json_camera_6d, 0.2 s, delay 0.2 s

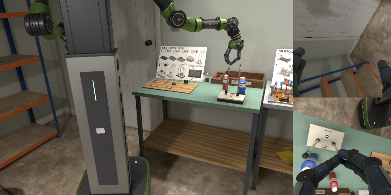R 531 -222 1461, -20 93 30, -97 -23 6, 0, tips 0 -8 145, 12 1 144, -12 9 146. L -479 -315 1617, 6 14 99, 3 99 -14, 126, tips 0 75 145, 12 -74 147, -12 -74 147. Base. Camera 1367, -6 -93 -37
{"right": {"position": [0.531, -0.222, 1.461], "rotation": [-0.131, 0.283, -0.950, -0.971, -0.231, 0.065], "gripper": 0.000, "thumb": [0.000, -0.008, 0.145], "index": [0.012, 0.001, 0.144], "middle": [-0.012, 0.009, 0.146]}, "left": {"position": [-0.479, -0.315, 1.617], "rotation": [0.998, -0.038, -0.057, 0.030, 0.990, -0.139], "gripper": 0.126, "thumb": [0.000, 0.075, 0.145], "index": [0.012, -0.074, 0.147], "middle": [-0.012, -0.074, 0.147]}, "base": [0.000, 0.000, 0.000]}

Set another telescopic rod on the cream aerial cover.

{"right": {"position": [0.532, -0.220, 1.462], "rotation": [-0.131, 0.283, -0.950, -0.971, -0.231, 0.064], "gripper": 0.000, "thumb": [0.000, 0.001, 0.141], "index": [0.012, -0.002, 0.143], "middle": [-0.012, -0.003, 0.140]}, "left": {"position": [-0.479, -0.315, 1.617], "rotation": [0.998, -0.040, -0.057, 0.032, 0.990, -0.140], "gripper": 0.126, "thumb": [0.000, 0.075, 0.145], "index": [0.012, -0.074, 0.147], "middle": [-0.012, -0.074, 0.147]}, "base": [0.000, 0.000, 0.000]}
